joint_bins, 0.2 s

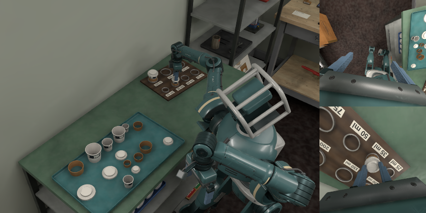R joints 79 129 -98 55 -75 81 -57, -67 -775 75, 0 0 -100, 31 95 0, 33. L joints 156 31 -121 85 -37 105 -134, 378 176 428, 0 0 -100, 0 -100 0, 110. Torso joints 370. Base. Camera 820 736 1422, -34 -66 -67, -90 44 2

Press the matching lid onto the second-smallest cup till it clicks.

131 127 123 127 128 125 128 72 128 128 128 128 128 128 128 255 128 128 128 128
